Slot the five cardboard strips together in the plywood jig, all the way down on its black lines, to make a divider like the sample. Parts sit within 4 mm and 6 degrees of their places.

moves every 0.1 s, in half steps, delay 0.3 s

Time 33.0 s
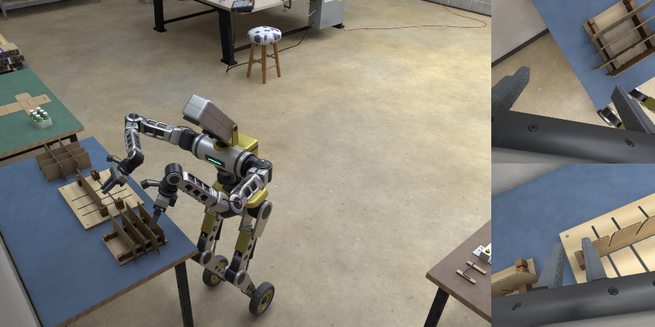C536 R336817632432561460449500586024e356779724 L415782552460592497508506599110e484783571

R536498473498464499500e504506514
R535500474500462500500
R536500473500462500500
R537500474500464500500
R536500475500464500500
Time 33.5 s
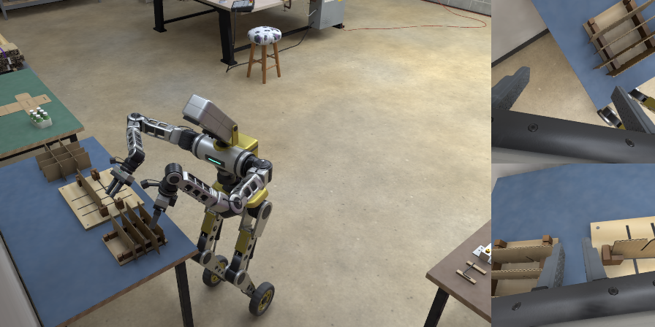C536 R346817624450561438422500563024e358781729 L415782552460592497508506599110e484783571

R536500475500462500500
R536500475500462500500
R538500477500462500500
R538500477498462499500
R538498477498464499500
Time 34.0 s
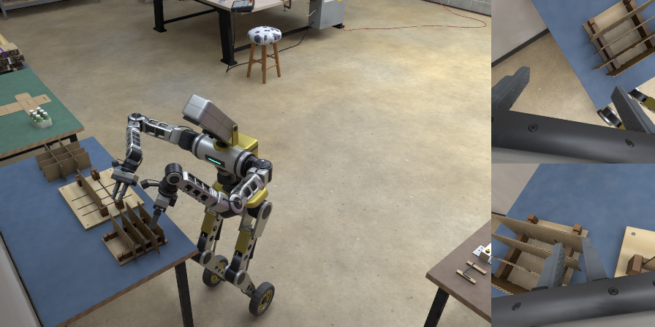C536 R356817616475561425405500531024e358781729 L415782552460592497508506599110e485783571

R538498477500464500500
R538500477499462502500
R539500478499462502500e495488475
R538500480500462500500e494488469
R538500480500462500500
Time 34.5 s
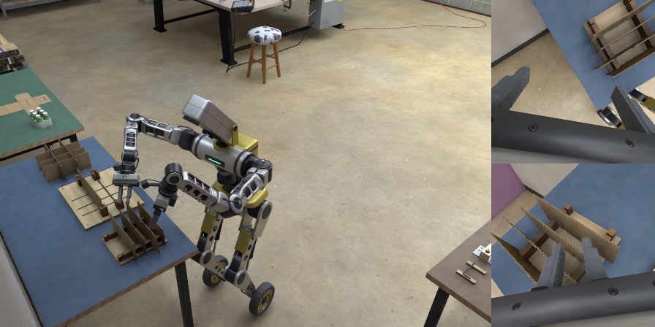C536 R366816610503561421400500496024e356780724 L415781552460592497508506599110e485783571

R537500481500462500500
R537500481500462500500
R535500483500464500500
R533500486500468500500
R526500488499474502500
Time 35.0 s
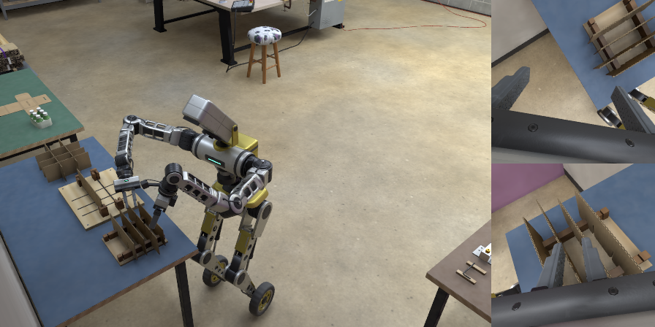C536 R376816604531560427408500461024e354779715 L415781552460592497508506599110e484783571

R522500490499478502500
R514500493500484500500
R505500497
hold
hold
